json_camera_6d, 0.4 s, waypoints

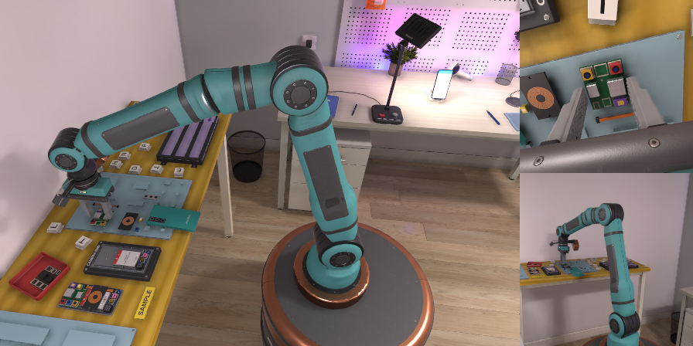R -445 111 1030, 0 74 67, -99 -9 10, 45. Camera 809, 0 -74 -67
{"arm": {"position": [-0.445, 0.111, 1.030], "rotation": [-0.131, 0.668, -0.732, -0.991, -0.088, 0.097], "gripper": 0.045}}

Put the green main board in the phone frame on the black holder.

{"arm": {"position": [-0.445, 0.114, 1.032], "rotation": [-0.133, 0.667, -0.733, -0.991, -0.090, 0.098], "gripper": 0.046}}
